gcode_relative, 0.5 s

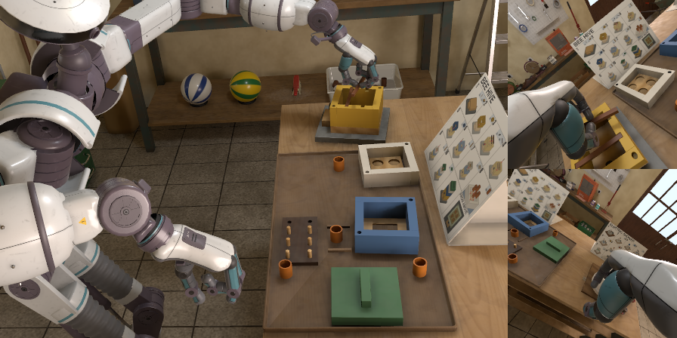R 395 -499 280, -1 0 -100, 99 -13 -1, 21, tips 21 29 153, 23 86 155, 9 55 93. L 824 432 166, 0 0 -100, -92 38 0, 0, tips 24 -45 133, 27 -70 135, 8 -56 78. Base. Camera 516 -1236 1054, -3 82 -57, 99 -4 -10

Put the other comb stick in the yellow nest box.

T1 G91 G1 X0.0 Y0.0 Z0.0 A0.0 B0.0 C0.0 S20.6
T2 G91 G1 X18.6 Y19.4 Z-37.8 A-0.2 B0.1 C3.8 S0.6
